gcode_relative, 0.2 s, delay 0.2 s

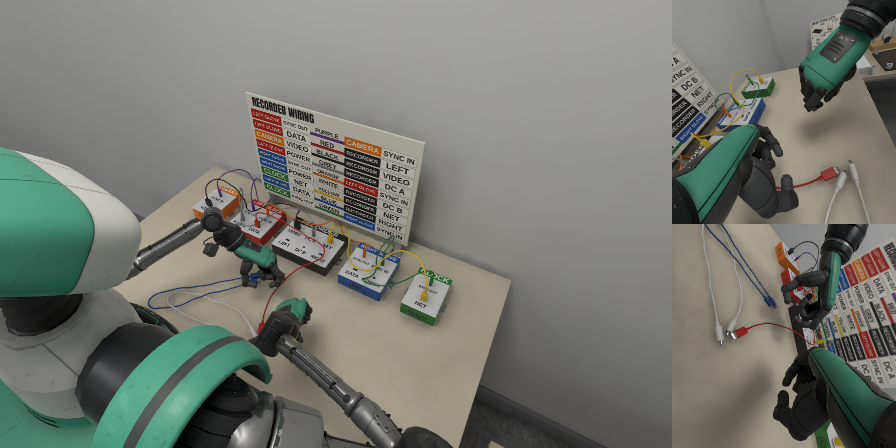R 337 -101 87, 23 -24 -94, 72 70 -1, 0, tips 18 36 106, 19 58 107, 6 44 74, -10 40 66, -21 39 60. L 391 47 94, -26 -16 -95, -51 86 0, 16, tips 17 -25 106, 17 -69 108, 6 -43 74, -10 -40 66, -22 -39 59. Base. Camera -26 -421 917, 61 36 -70, 50 -87 -1

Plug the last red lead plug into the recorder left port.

T2 G91 G1 X-4.9 Y-0.8 Z-12.9 A-0.7 B1.5 C0.2 S15.5
